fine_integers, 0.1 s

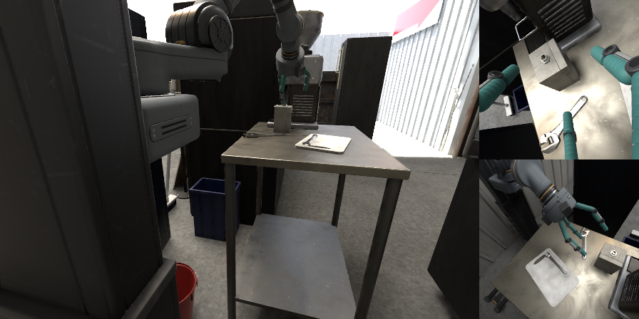R 767 -231 1071, 74 0 -68, 11 -99 13, 116. Base. Camera -260 -276 1101, 92 24 -32, 25 -97 0
76668,-23111,107137,28004,2375,12308,11628,0,0,0

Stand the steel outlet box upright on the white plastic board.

78629,-21998,107979,28194,-515,14345,12370,-3,13,1
